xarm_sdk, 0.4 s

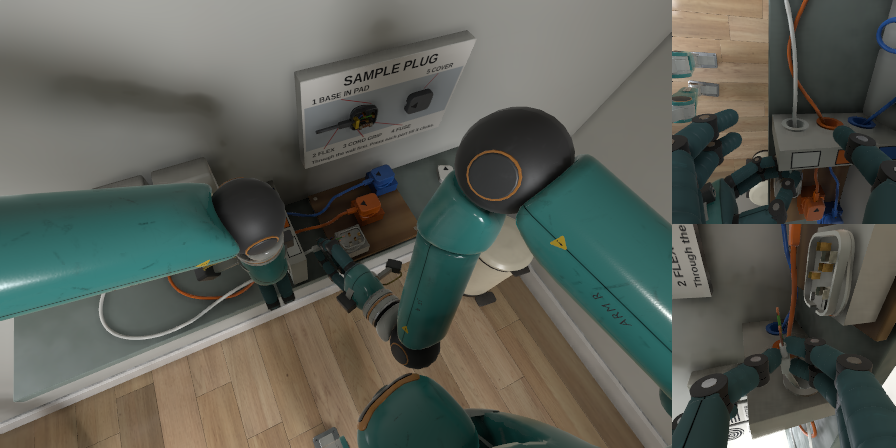R 450 -2 69, 92 27 -28, -26 -10 -96, 2, tips 0 -10 144, 12 7 145, -12 11 146. L 419 104 129, 16 0 -99, 99 5 16, 85, tips 0 54 146, 12 -49 147, -12 -47 147. Base. Camera 212 94 633, 43 -21 -88, -35 -93 5
right.set_servo_cartesian([449.9, -1.6, 69.4, -106.0, -1.2, -73.1])
right.set_gripper_position(11)
right.move_thumb(0.0, -9.7, 144.4)
right.move_index(11.5, 7.1, 145.4)
right.move_middle(-11.5, 10.9, 146.1)
left.set_servo_cartesian([419.1, 104.0, 129.5, 170.8, 0.7, 93.0])
left.set_gripper_position(570)
left.move_thumb(0.0, 53.9, 145.6)
left.move_index(11.5, -48.6, 147.0)
left.move_middle(-11.5, -46.8, 146.8)
base.move(0.0, 0.0, 0.0)

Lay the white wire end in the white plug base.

right.set_servo_cartesian([440.0, -22.7, 84.6, -102.3, -1.4, -73.2])
right.set_gripper_position(0)
right.move_thumb(0.0, 14.0, 131.4)
right.move_index(11.5, -10.5, 136.5)
right.move_middle(-11.5, -9.3, 136.1)
left.set_servo_cartesian([418.7, 104.0, 128.9, 170.9, 0.7, 93.1])
left.set_gripper_position(383)
left.move_thumb(0.0, 41.9, 145.7)
left.move_index(11.5, -30.2, 147.0)
left.move_middle(-11.5, -28.7, 146.9)
base.move(-0.1, 0.1, 0.0)
